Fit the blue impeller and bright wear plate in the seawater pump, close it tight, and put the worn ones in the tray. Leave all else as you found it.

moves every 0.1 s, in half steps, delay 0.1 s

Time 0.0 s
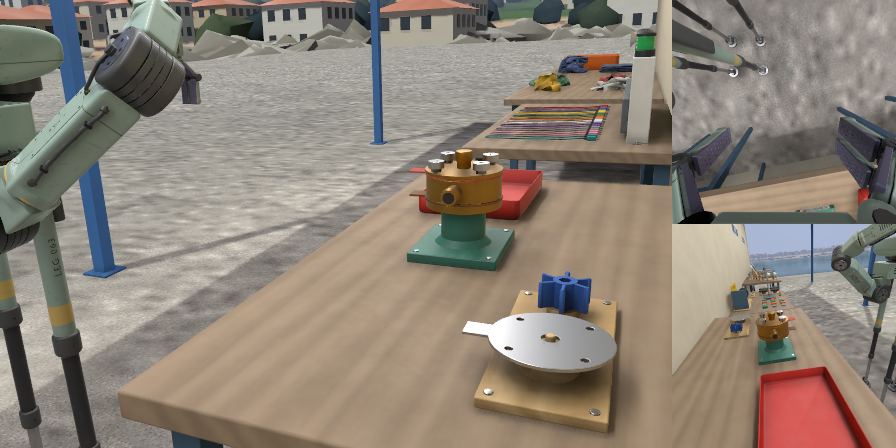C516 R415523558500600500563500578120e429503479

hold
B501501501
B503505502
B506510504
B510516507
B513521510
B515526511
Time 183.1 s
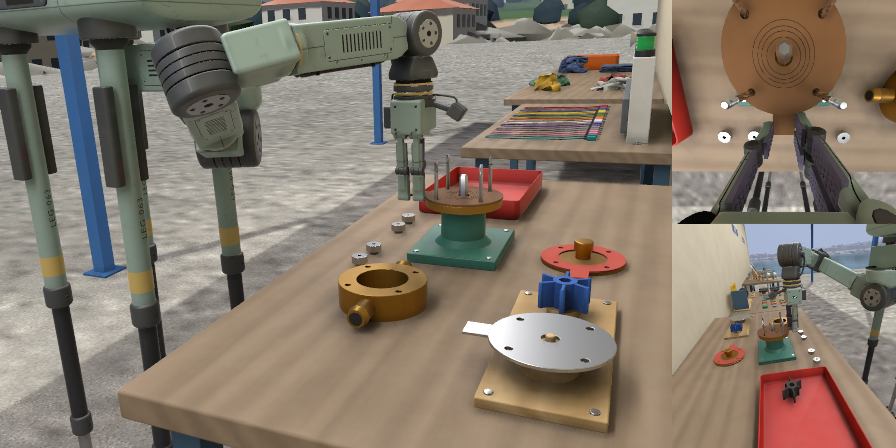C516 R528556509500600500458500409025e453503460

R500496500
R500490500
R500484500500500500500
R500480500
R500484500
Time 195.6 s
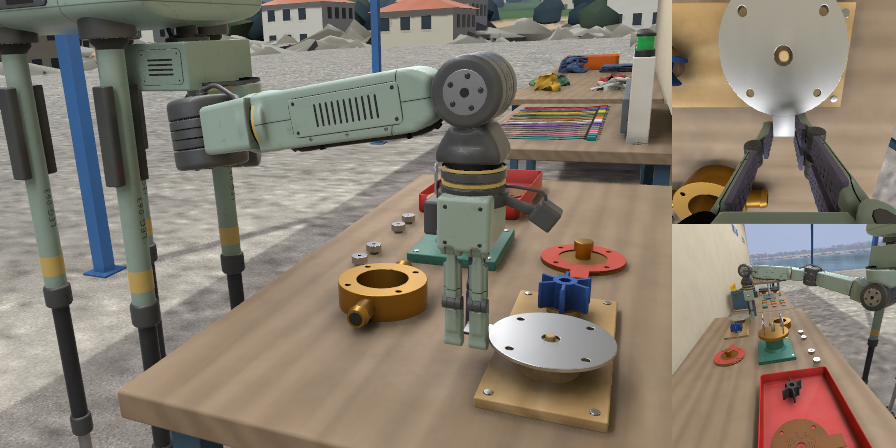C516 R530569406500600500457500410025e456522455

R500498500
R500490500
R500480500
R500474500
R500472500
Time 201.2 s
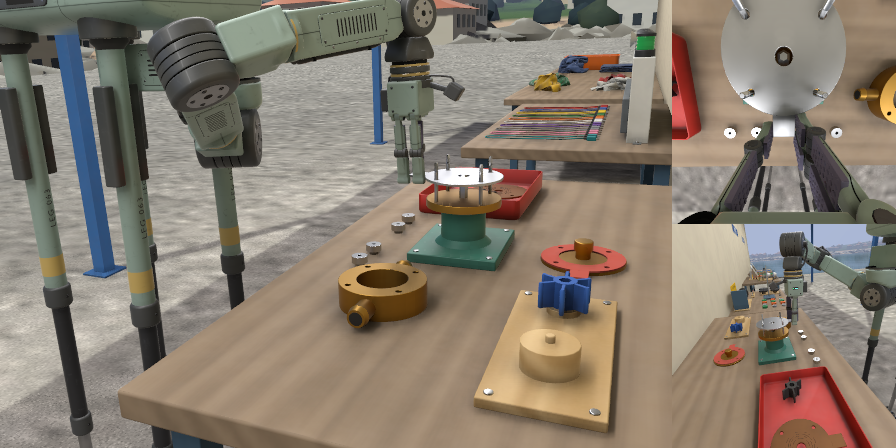C516 R528549509503600497457499410025e452501461

R500508500
R500510500
R500508500
R500508500
R500508500
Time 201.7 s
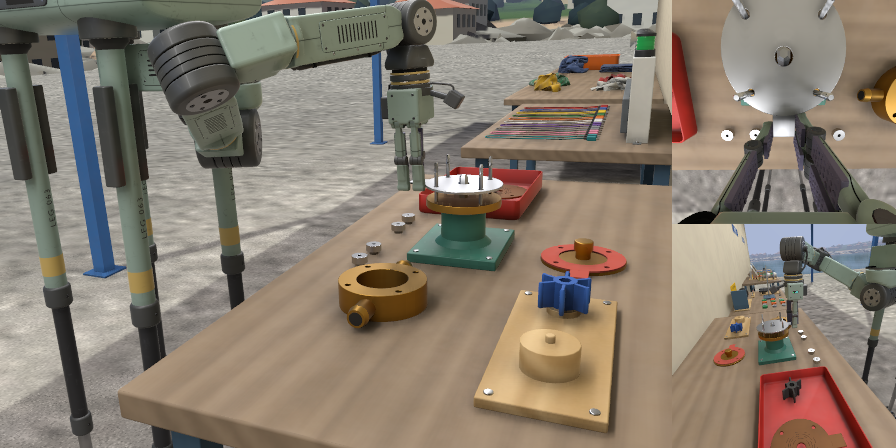C516 R528552509503600497457499410025e452502461

R500508500
R500508500
R500510500
R500510500
R500508500
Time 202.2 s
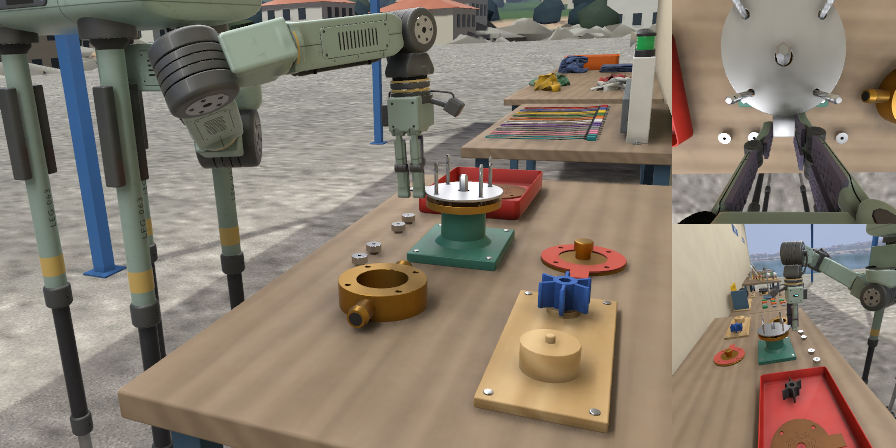C516 R528556509503600497457499410025e452504460

R500508500
R500508500
hold
R500498500
hold
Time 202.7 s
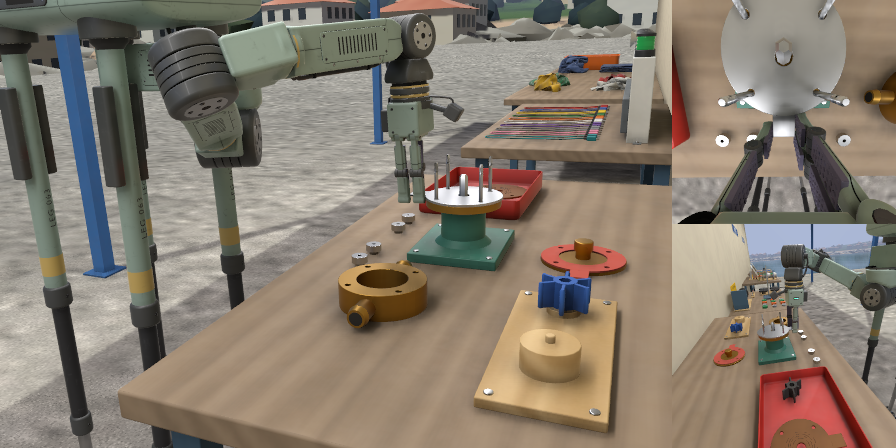C516 R528557509504600497457499410025e452504460

hold
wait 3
R500500500500500500540
R500500500500500500540
R498500500500500500540
R498500500500500500536
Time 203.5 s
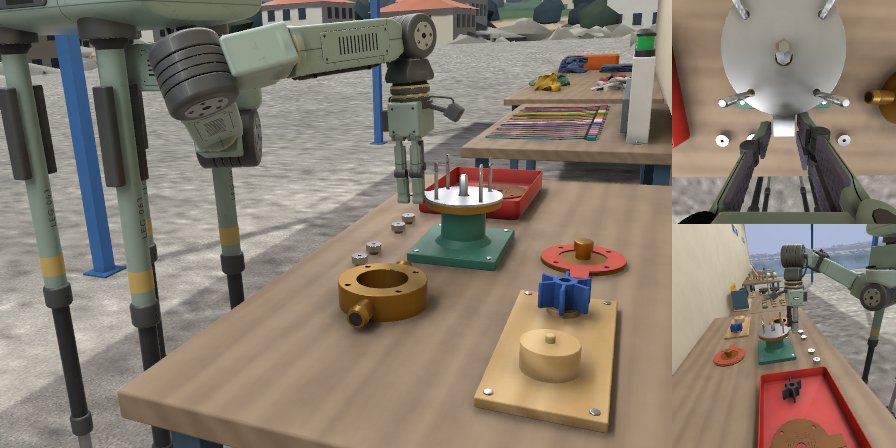C516 R528557509504600497457499410040e452504460

hold
hold
hold
hold
hold
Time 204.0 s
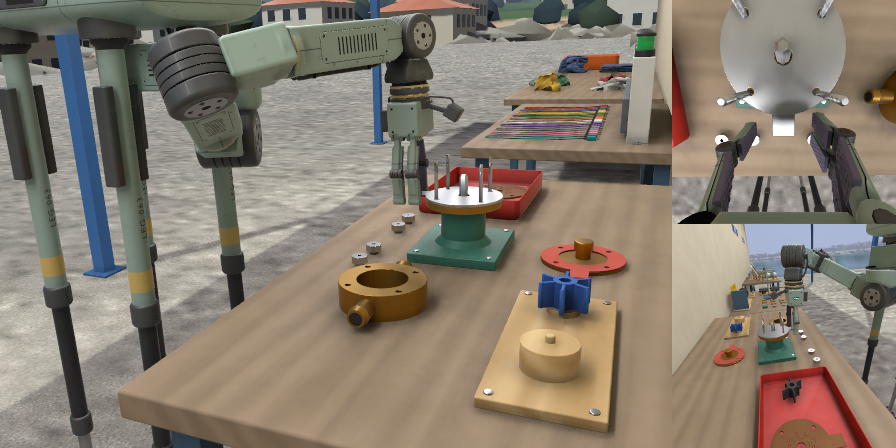C516 R528557509504600497457499410068e452504460

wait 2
R500486500
R500468500
R502446500500504500500
R503428496500508500500
R508408485502512500500
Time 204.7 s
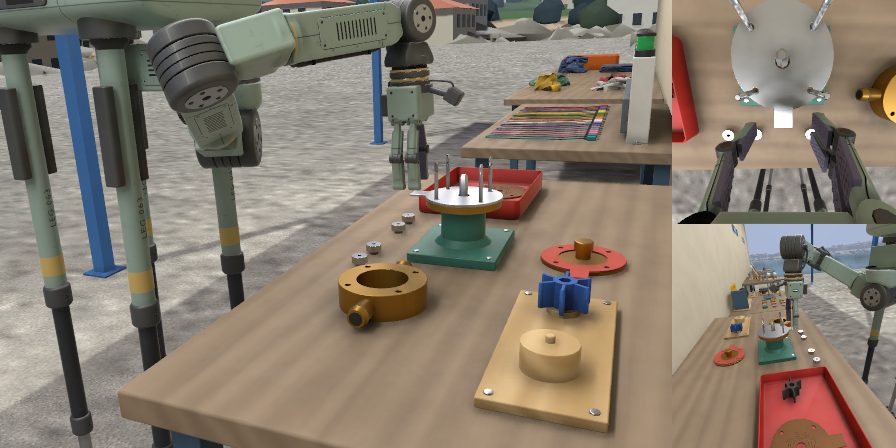C516 R529549509504600497456499410068e452501461

R513398467502514500500
R524404445502516502500
R533422422500516502500
R542452403500516502500
R548482392500516500500
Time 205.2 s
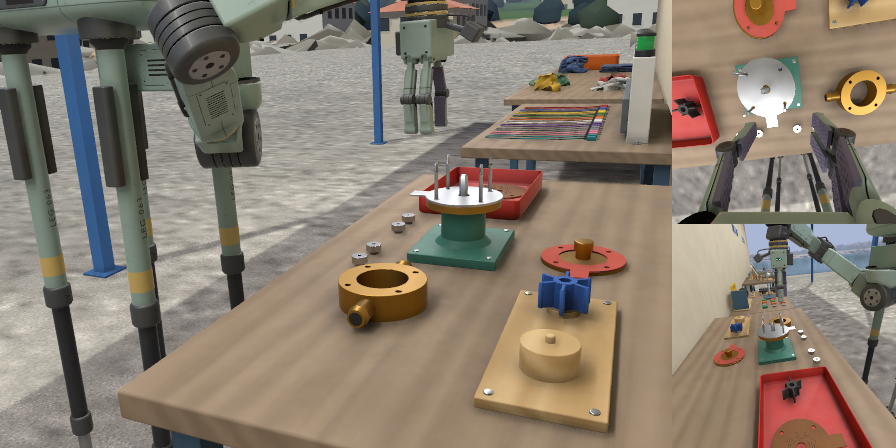C516 R535525496503600498444500417068e452492465

R548510388500516500500
R549526386500516500500
R546538391500516500500
R546548391500516500500
R545556395498516500500
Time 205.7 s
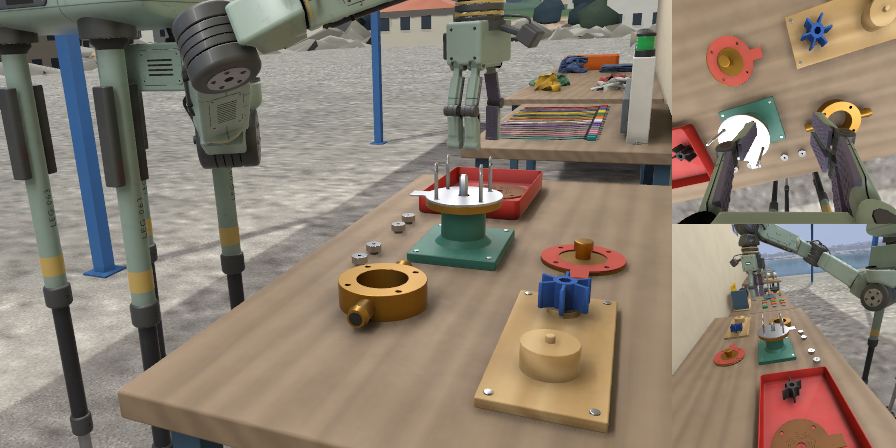C516 R548531464501600500431501427068e462498464

R545562399498516502500
R544568403498516502500
R542574405498516500500
R536574414498514500500
R531572426498512500500
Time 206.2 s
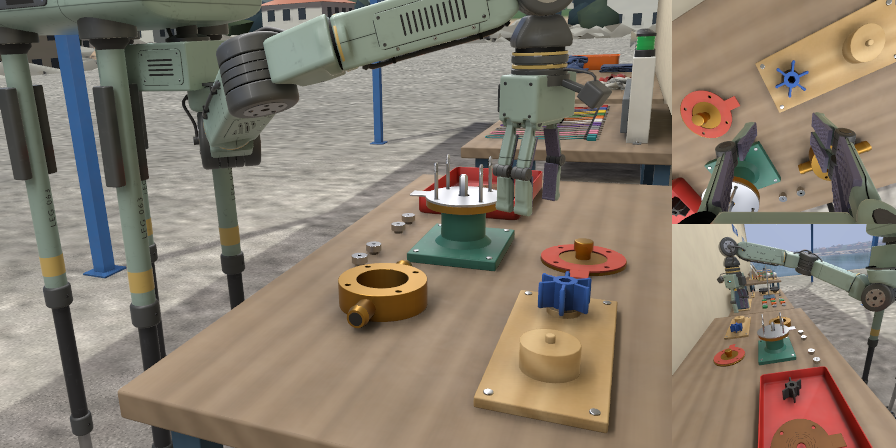C516 R558546441500600501423500437068e472505463

R524562447498510500500
R515552466498508500500
R509532481
R503516492498502500500
hold
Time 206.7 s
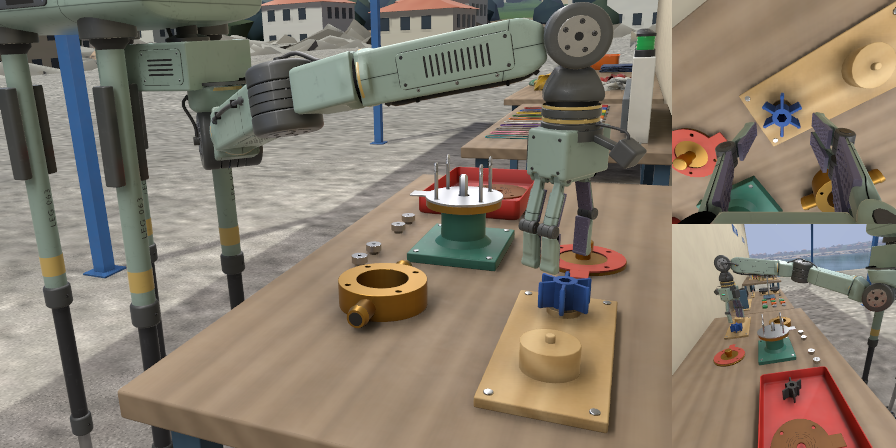C516 R563559431500600501418500442068e480513463

hold
R501522494
R501542490500502500500
R501550494
R500542498
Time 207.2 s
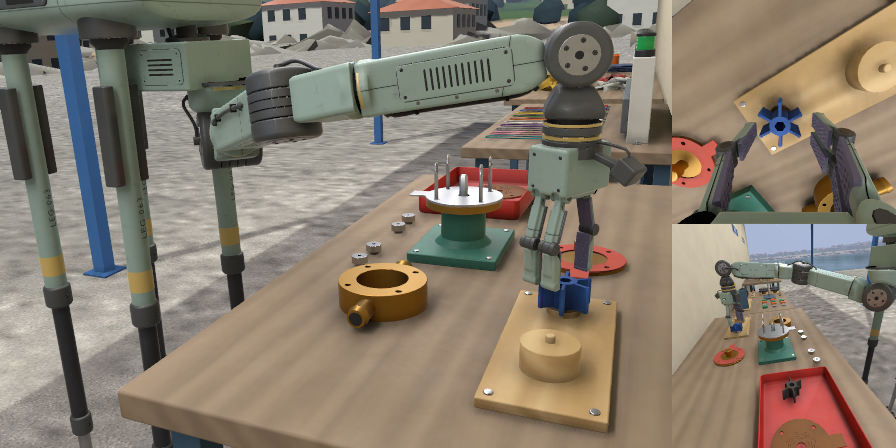C516 R563565430500600500418500443068e480516463

R500524500
hold
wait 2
R500500500500500500470
hold
hold
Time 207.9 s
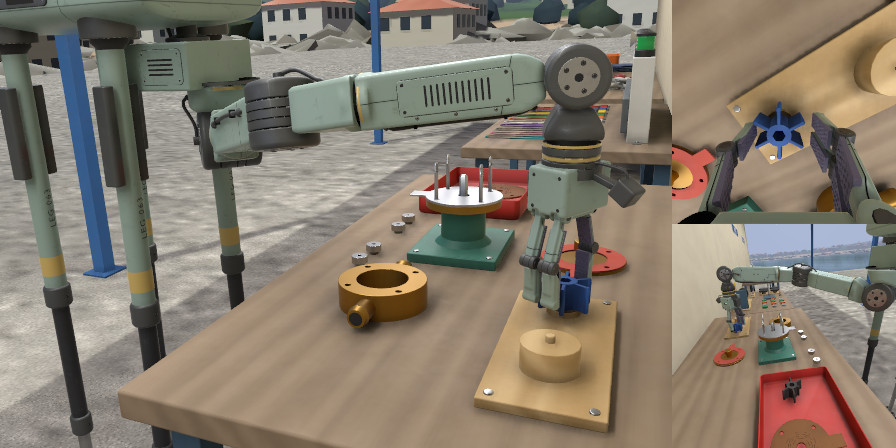C516 R563569430500600500418500443068e479518462

hold
hold
hold
hold
hold
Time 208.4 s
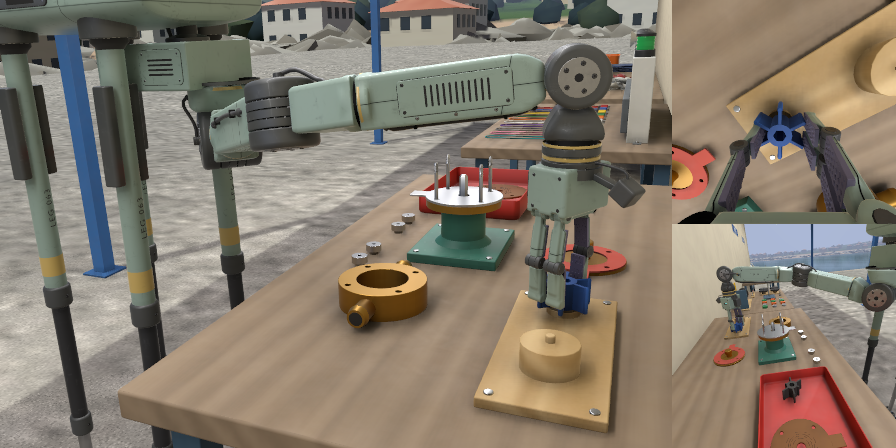C516 R563569430500600500418500443048e479518462

hold
hold
R500490500
R500472500
R498456512500506500500
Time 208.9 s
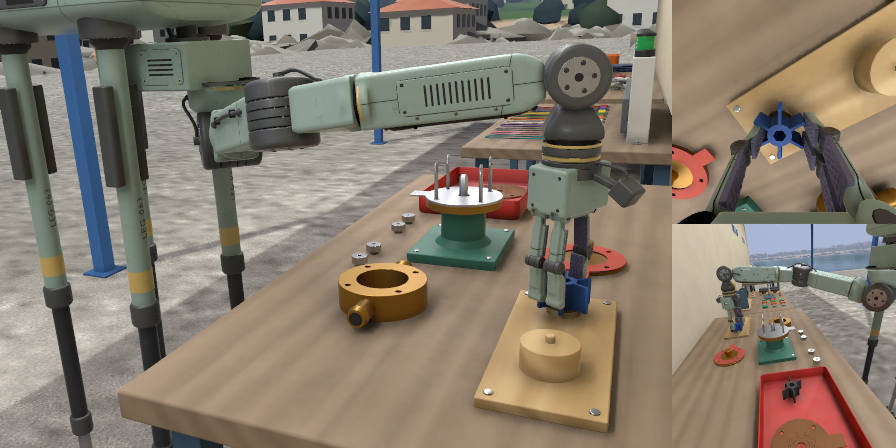C516 R563568430500600500418500443047e479518462

R493446533500518500500
R487434551498530500500
R482422566500538500500
R481418574502542500500
R481418578502542500500e479456509
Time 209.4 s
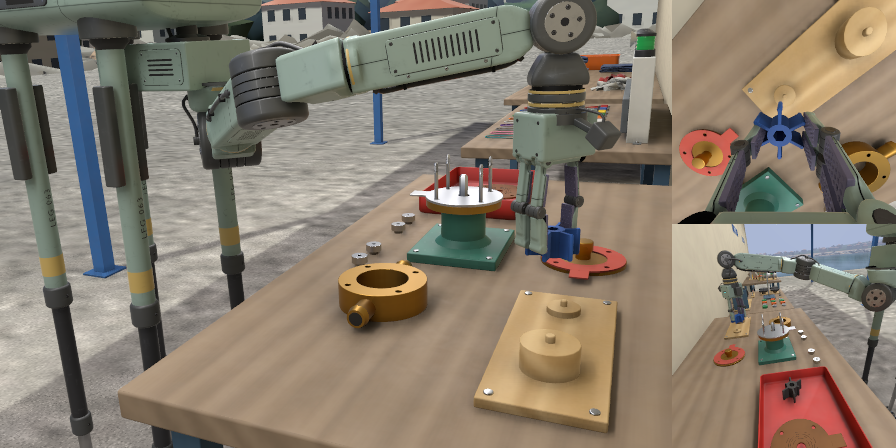C516 R561553440500600499408500461047e475509463

R481420580502542500500
R480420584502544500500
R479422588502546502500
R479428588502544502500
R479434592502544500500e489462519
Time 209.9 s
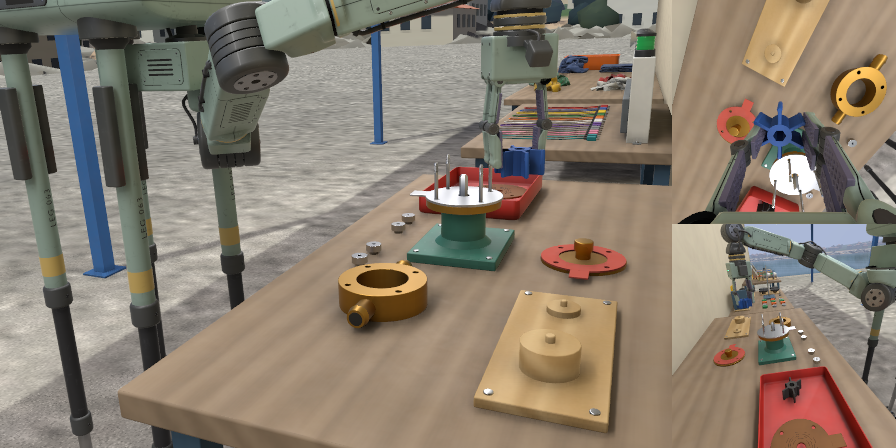C516 R555531462500600499400500499047e469495467

R476438596502544500500e492474515
R475452602502542500500e499486508
R475474606502538502500e501494504
R478510600502528500500e496498499
R482552582502514500500e491508493
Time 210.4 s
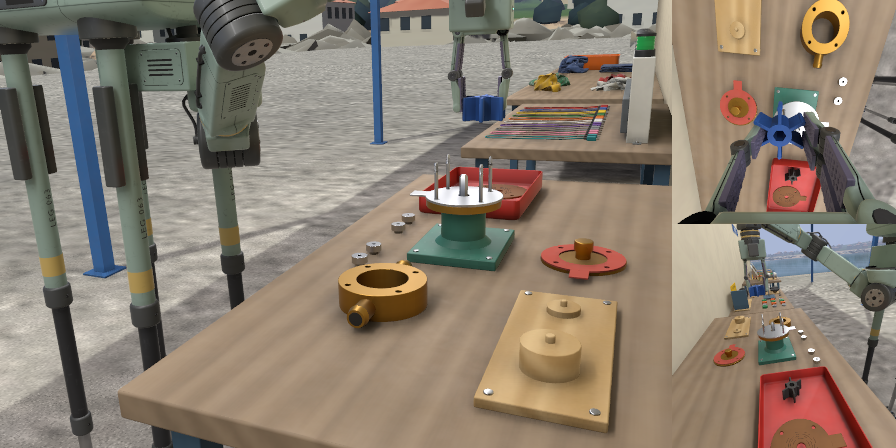C516 R549518487500600499407500537047e466489470

R486578557e492522485
R492586531e495532479
R498576514
R499560506
R500536502
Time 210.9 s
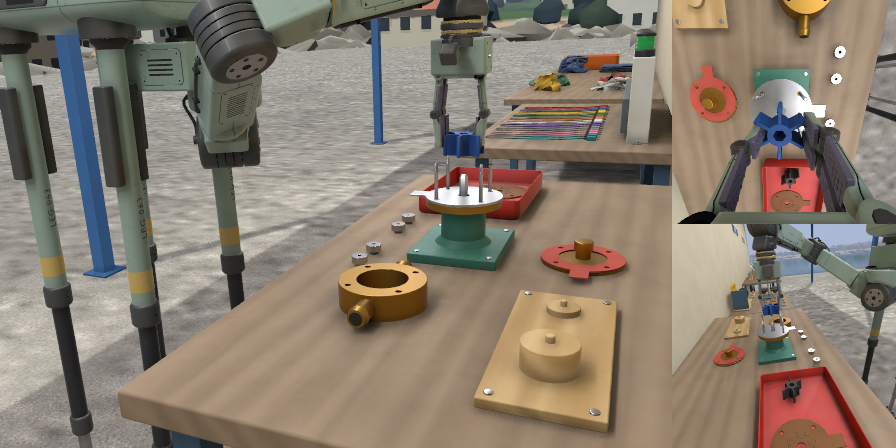C516 R546536501500600500410500543047e464494467

R500516500
hold
hold
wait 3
R500504500
R500508500
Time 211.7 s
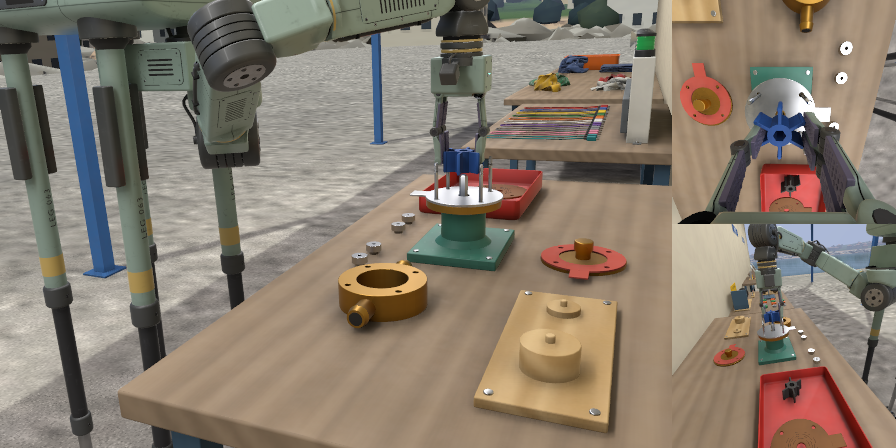C516 R546541501500600500410500543047e464495465

R500510500
R500510500
R500512500
R500512500
R500510500
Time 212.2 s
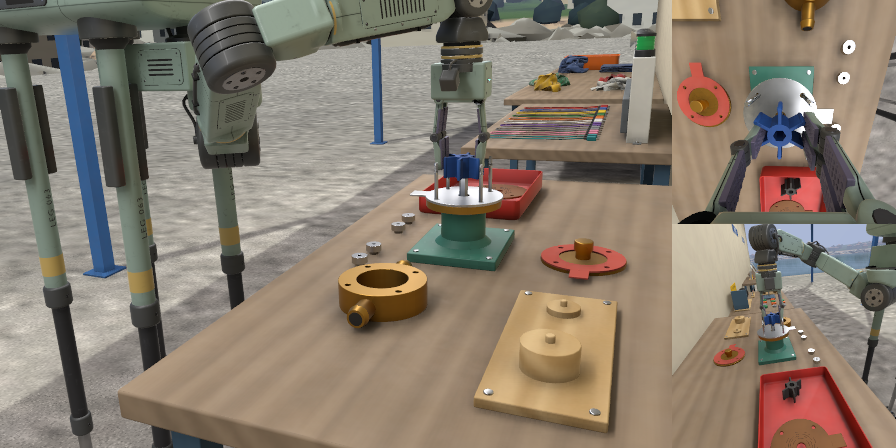C516 R546543501500600500410500543047e464496465

R500510500
R500510500
R500512500
R500510500
R500510500
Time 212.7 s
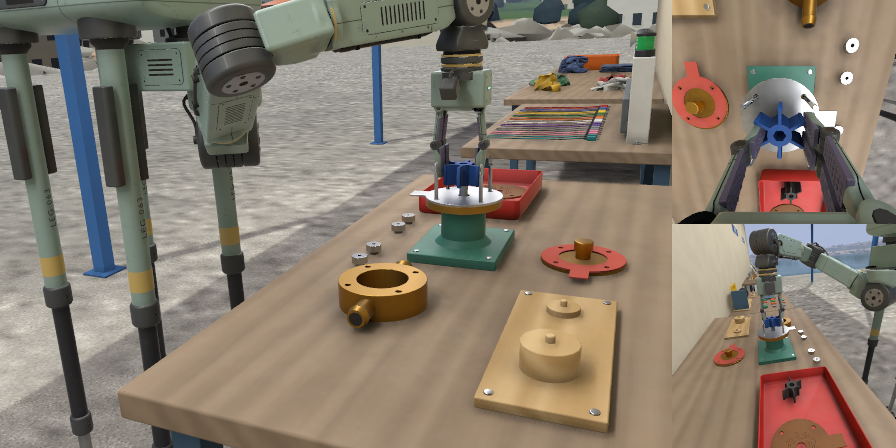C516 R546546501500600500410500543047e464498464

R500510500
R500512500
R500512500
R500510500
R500508500
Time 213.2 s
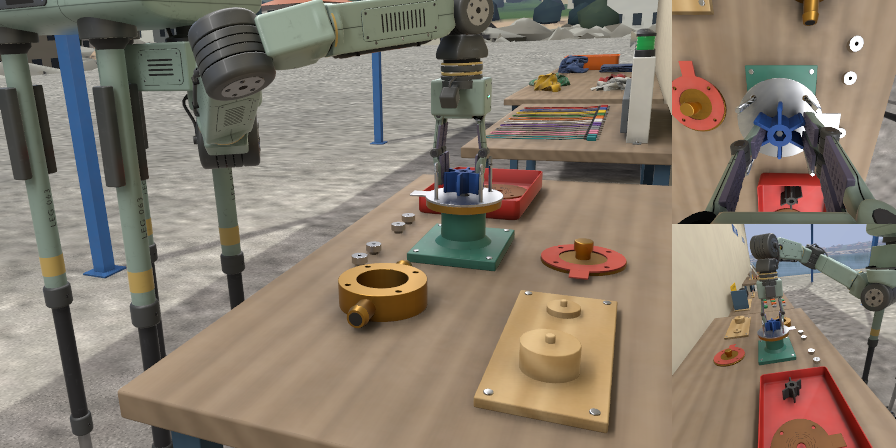C516 R546549501500600500410500543047e464499464

hold
hold
hold
R500500500500500500540
R500500500500500500540
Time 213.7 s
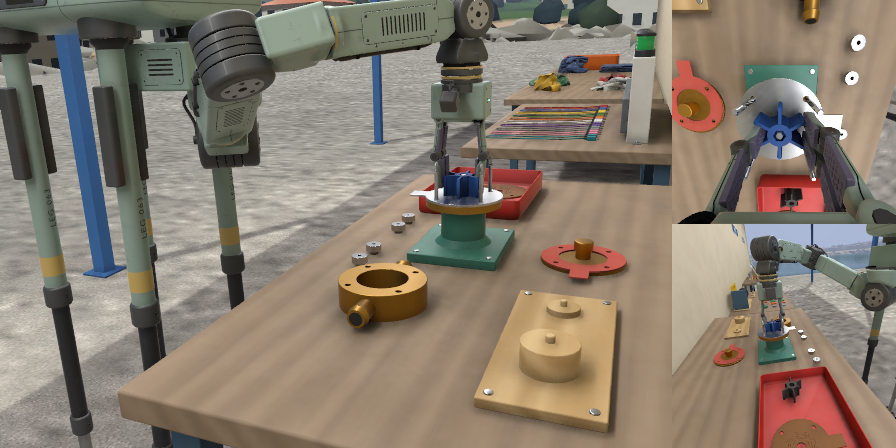C516 R546550501500600500410500543047e464499464

R500500500500500500540
R500500500500500500540
R500500500500500500540
R500500500500500500540
R500500500500500500540
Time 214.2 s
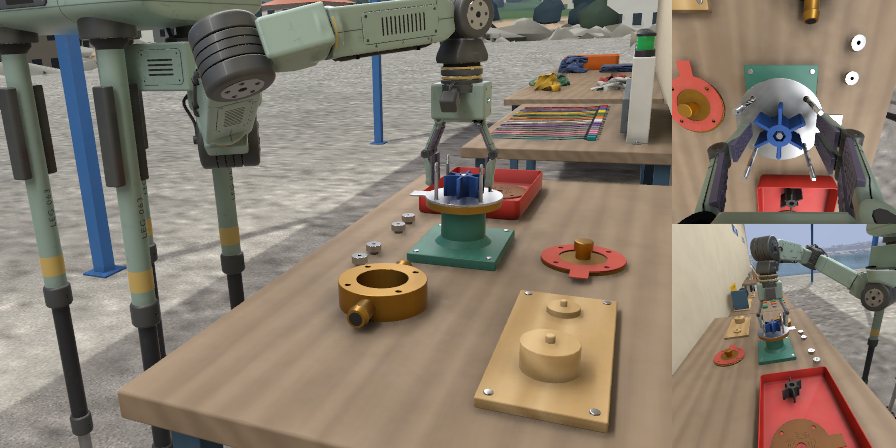C516 R546550501500600500410500543083e464499464

R500500500500500500533
hold
hold
hold
hold
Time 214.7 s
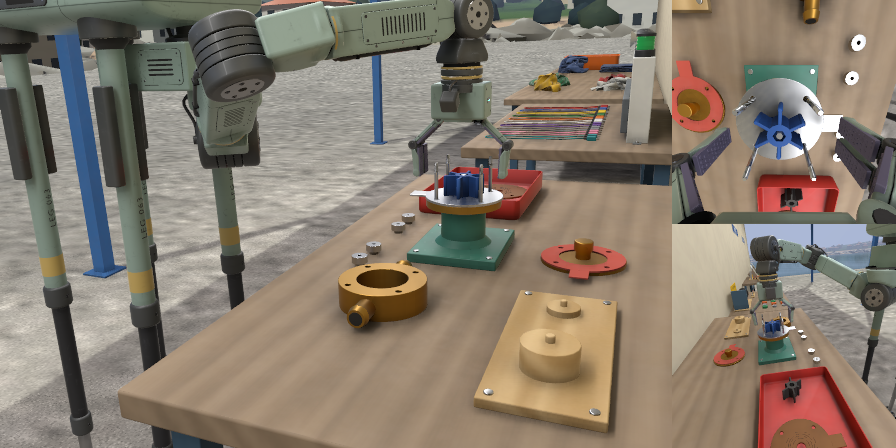C516 R546550501500600500410500543120e464499464

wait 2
R500490500
R500472500
R500458500
R500454500
R500452500500494500500
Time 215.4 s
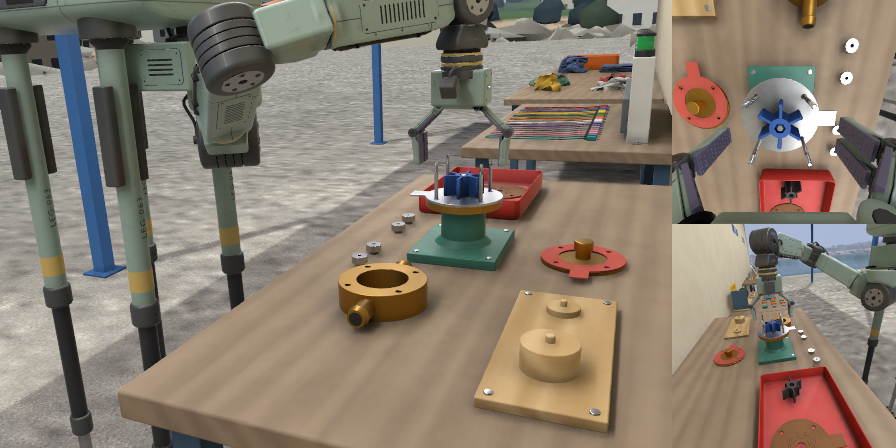C516 R546544501500600500410500543120e464497465

R500454500500484500500e505492505
R492450487500462500500e500504498
R477450466500432500500e490518488
R461464448500412500500e475536478
R453492435500404500500e457540474
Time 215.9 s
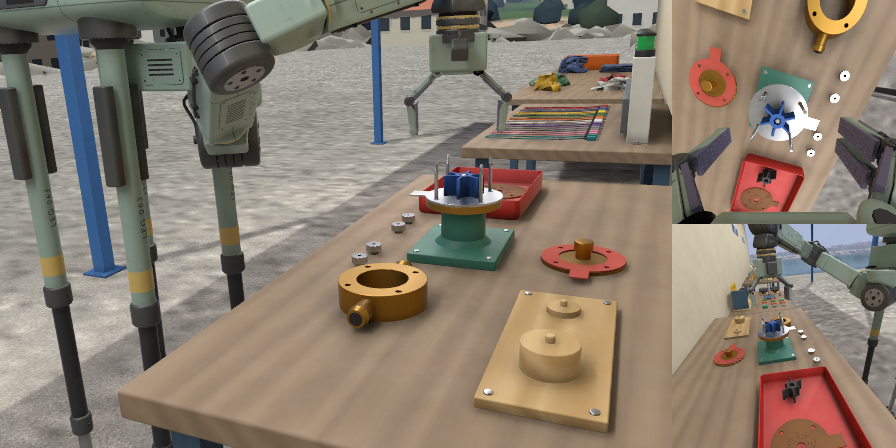C516 R543531496500600500400500507120e463496465

R451516430498402500500e443532478
R449530430498400500500e431518486
R451536432498402502500e428514492
R453542435500402502500e432516494
R455548435500400500500e434522495
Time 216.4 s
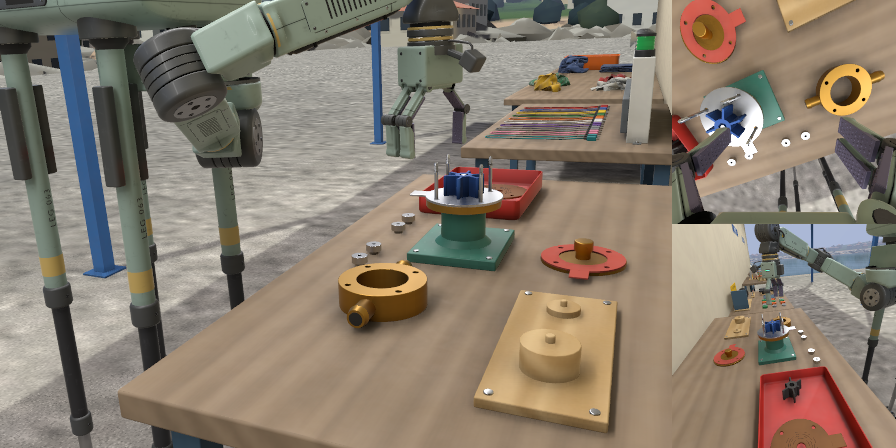C516 R530537478500600500432500426120e448504460

R454550439500402500500e436516499
R458552441498402500500e443518500
R460554444498402500500e449524501
R460560444500400500500e449522503
R461562446500402500500e455528502
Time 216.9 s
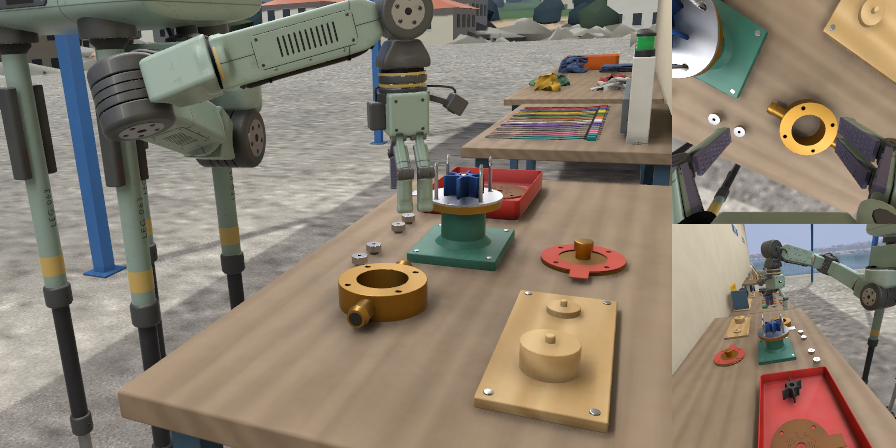C516 R518551462500600500517500401120e432510459

R465564451498402500500e461526503
R469568459498406500500e463528503
R476562468500418500500
R487552480500436500500
R493536491498458500500
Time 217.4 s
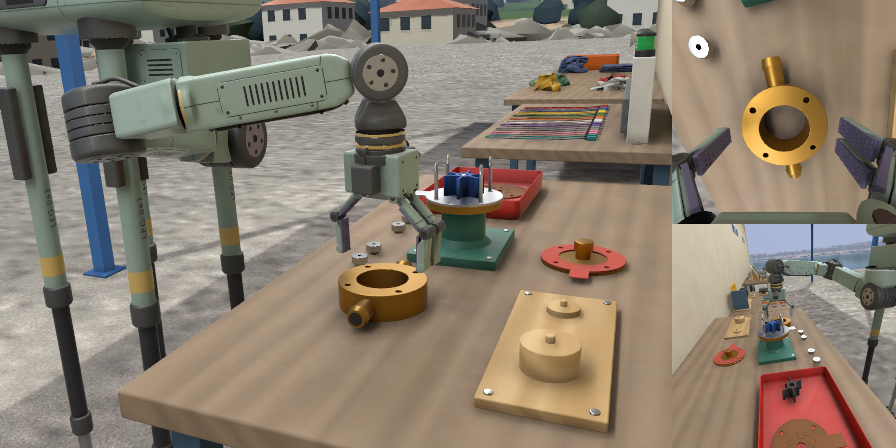C516 R510569451500600501587500450120e421521459

R498514498498482500500
hold
R500500500
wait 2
R500500498
R500504498
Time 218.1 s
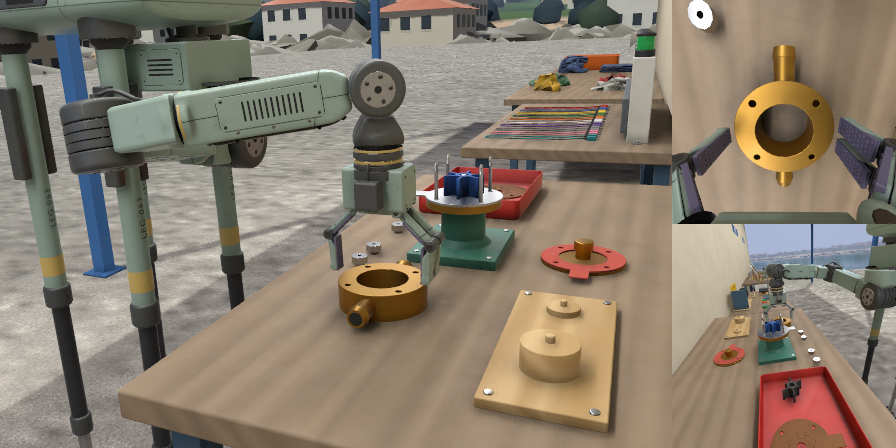C516 R510571450500600500590500457120e420522459

R500508500
R500510500
R500510500
R500510500
R500510500
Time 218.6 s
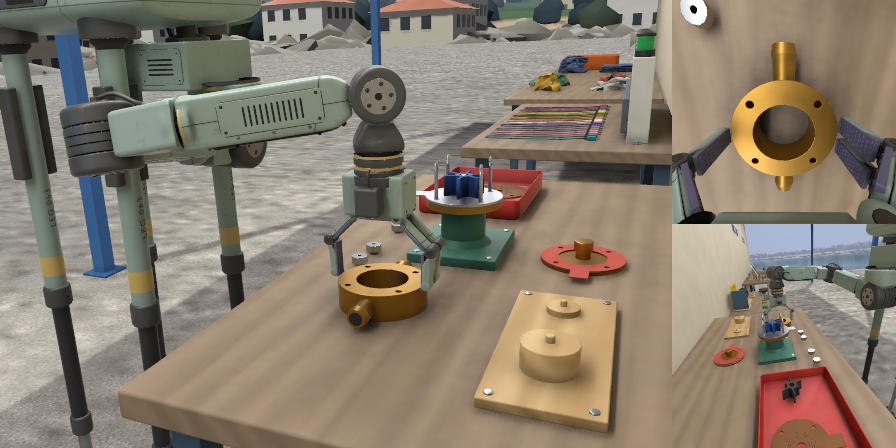C516 R510573450500600500590500457120e420523459

R500510500
R500510500
R500510500
R500512500
hold
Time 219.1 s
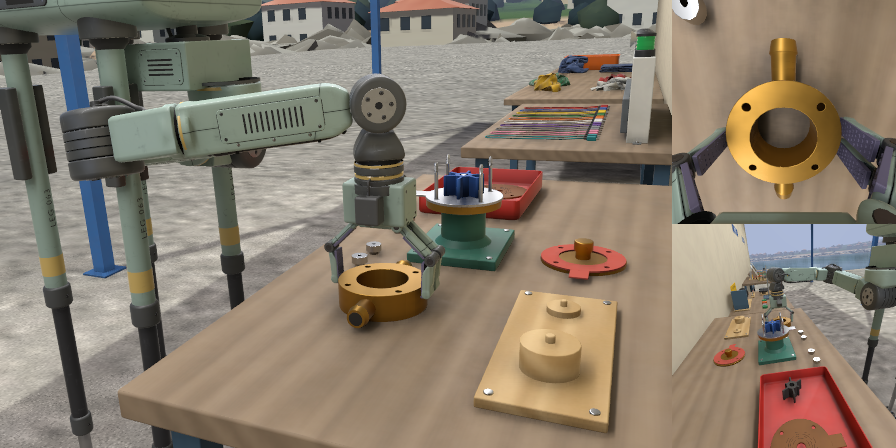C516 R510576450500600500590500457120e420524458

R500504500
hold
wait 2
R500500500500498500480
hold
hold
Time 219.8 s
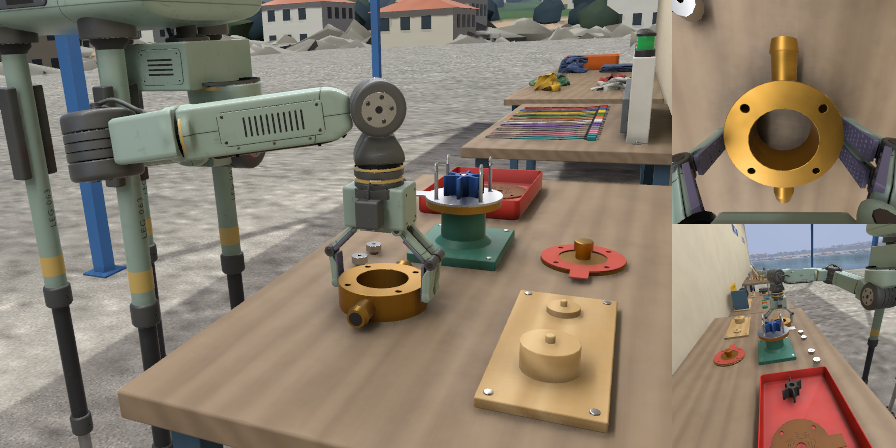C516 R510577450500600500591500458117e420525458

hold
hold
hold
hold
hold
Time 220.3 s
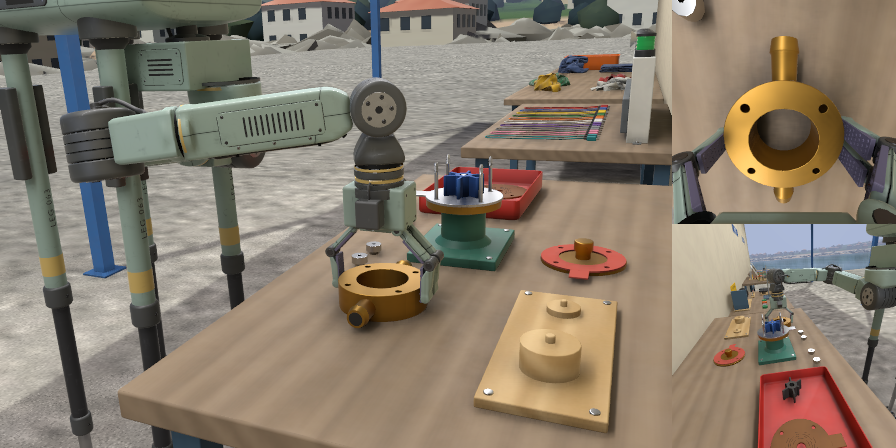C516 R510577450500600500591500458117e420525458

R500488500
R500468502
R503438505
R505408507
R512384514
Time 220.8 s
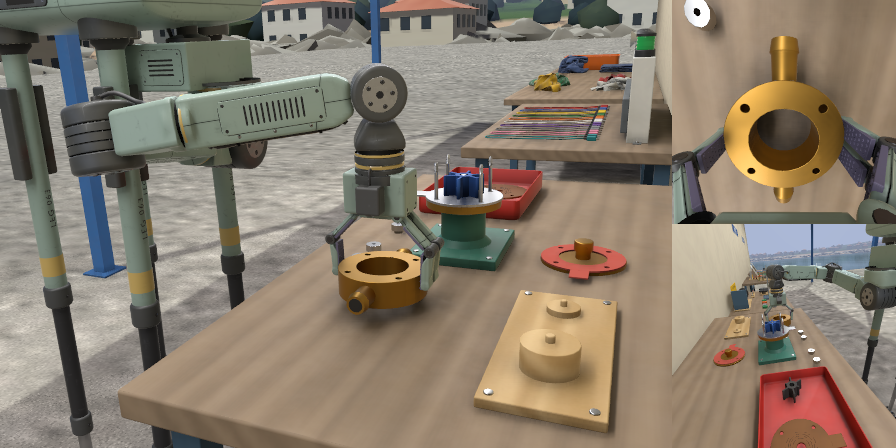C516 R510568451500600500591500458116e421520459

R519382525
R527390536
R534402545
R539412554
R546418563500502500500
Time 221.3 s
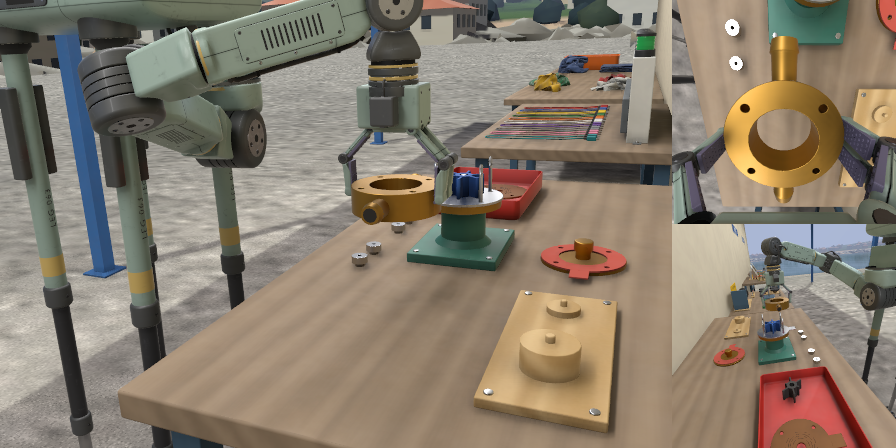C516 R517544459500600500591500458116e428508460

R549428568
R552438572
R558448577
R559458581
R559472581
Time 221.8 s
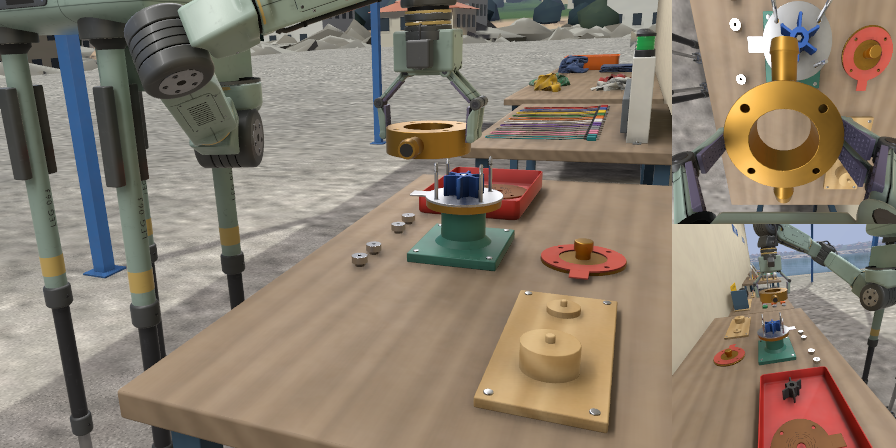C516 R531530478500600500590500457116e444496463

R561484581
R558500577e576506505
R549518568e569522500
R535530549e547520499
R518534527e523514497
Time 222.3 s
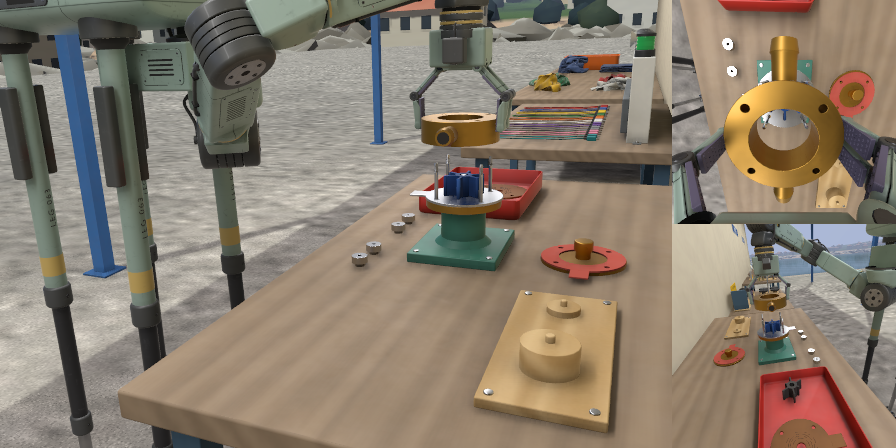C516 R546532498500600500590500457116e464495466

R505522509e503510494
Re496504497
R498492500
hold
hold
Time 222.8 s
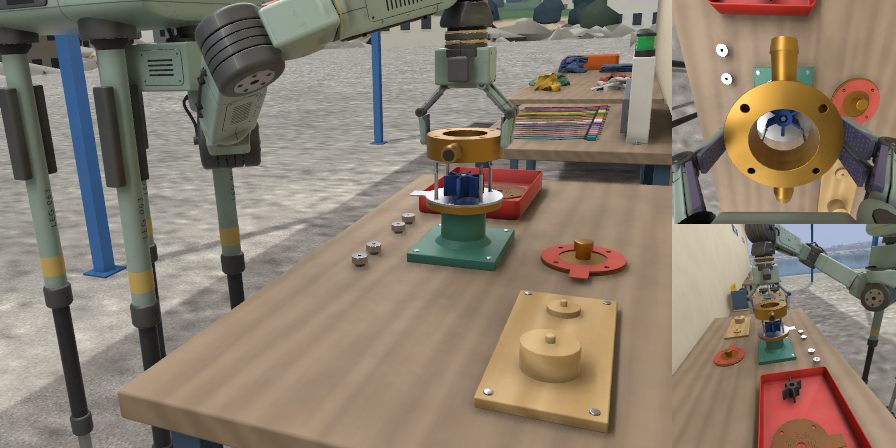C516 R547537500500600500590500457116e467497465

hold
hold
R498488500
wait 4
R498490500498498500500
R498494500
R498498502
R498500502
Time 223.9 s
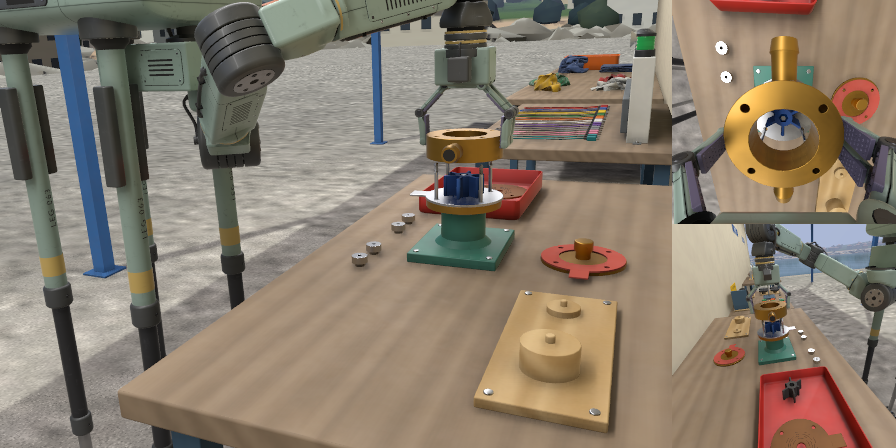C516 R547538500500600499591500458116e467497465

R498500500
R498500500
R498500500
R498500502
R500500502
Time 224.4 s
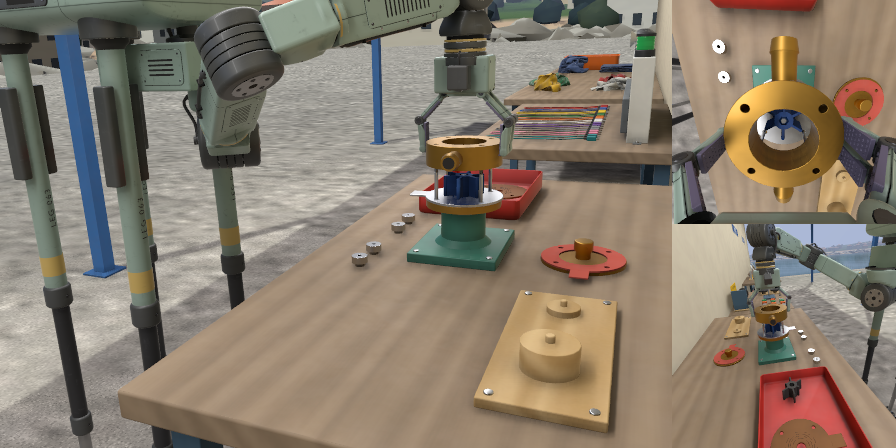C516 R547541500500600499591500458116e466498464

R500500500
R500500500
R498500500
R498500502
R498506502
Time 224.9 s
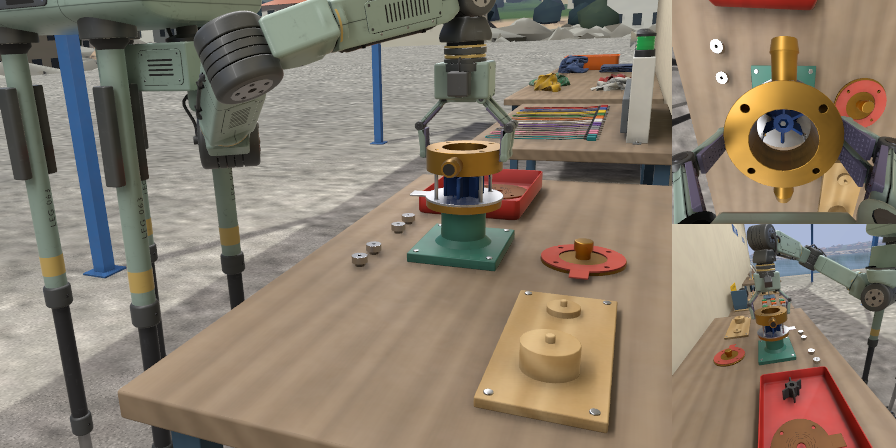C516 R547543500500600500591500458116e466500464

R500490500500500500500
hold
hold
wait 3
R498490502
R498492502
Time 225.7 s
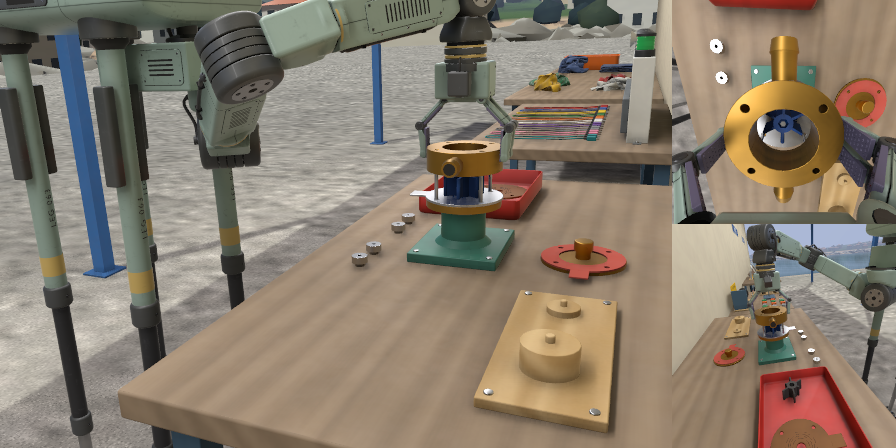C516 R547543500500600500591500458116e466500464

R498494502
R498498500
R498498500
R498500500
R500500502
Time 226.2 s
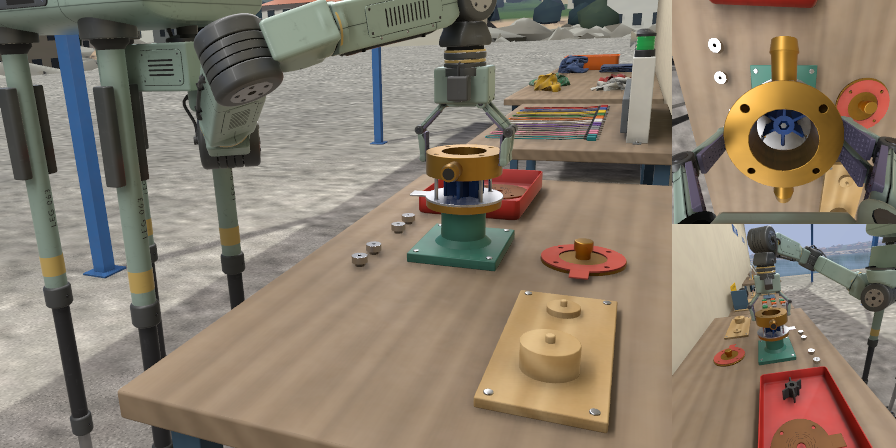C516 R547545500500600500591500458116e466500464

R500500502
R500500500
R498500500
R498500500
R498500502
